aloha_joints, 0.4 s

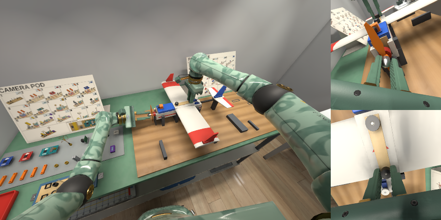R joints 84 27 -74 63 113 -114 -29, 606 -219 149, 0 1 -100, 99 17 1, 18. L joints 35 3 -8 68 110 -90 -93, 564 30 100, 18 -96 -20, -80 -2 -60, 17. Torso joints 326. Base. Head -8 46. Camera 149 -11 563, 69 -10 -72, -14 -99 0
[0.620, 0.057, -0.131, 1.181, 1.911, -1.566, -1.619, 0.16, 1.471, 0.471, -1.294, 1.100, 1.969, -1.982, -0.497, 0.16, 0.326, 0.000, 0.000, 0.000, -0.138, 0.805]

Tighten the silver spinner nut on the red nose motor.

[0.621, -0.006, -0.035, 1.178, 1.851, -1.661, -2.479, 0.10, 1.469, 0.471, -1.295, 1.098, 1.967, -1.981, -0.500, 0.11, 0.325, 0.000, 0.000, 0.000, -0.138, 0.806]
